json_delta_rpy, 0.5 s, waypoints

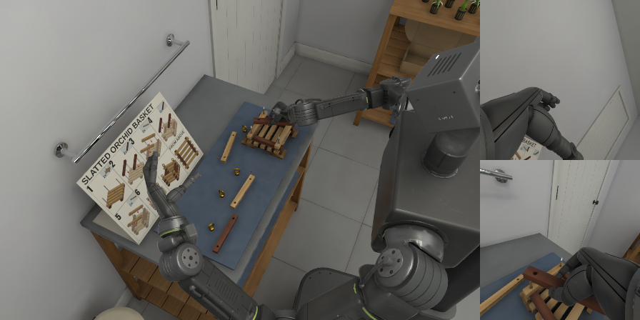R 474 -396 161, 51 11 -85, 27 -96 3, 7, tips 13 25 104, 13 50 105, 5 38 53, -8 34 48, -18 35 43. L 567 116 510, -7 -99 15, -95 2 -30, 81, tips 13 10 103, 18 -89 104, 3 -89 105, -11 -90 102, -24 -88 86. Base. Camera 280 551 1195, 19 -57 -80, -95 -30 0

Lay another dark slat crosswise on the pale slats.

{"right": {"position": {"x": 8.3, "y": -91.8, "z": 10.0}, "rotation": {"roll": -0.5, "pitch": 0.3, "yaw": -21.2}, "grip": 0.00, "thumb": {"thumb_x": 1.8, "thumb_y": 15.0, "thumb_z": -4.5}, "index": {"index_x": 2.9, "index_y": -13.9, "index_z": -4.9}, "middle": {"middle_x": 0.0, "middle_y": 0.4, "middle_z": -0.5}, "ring": {"ring_x": -0.5, "ring_y": 0.9, "ring_z": -0.4}, "little": {"little_x": 0.2, "little_y": 0.4, "little_z": -0.5}}, "left": {"position": {"x": -0.2, "y": -0.1, "z": 0.2}, "rotation": {"roll": -0.1, "pitch": 0.0, "yaw": 0.0}}, "base": {"forward": 0.3, "left": -0.1, "turn_left": 0.0}}
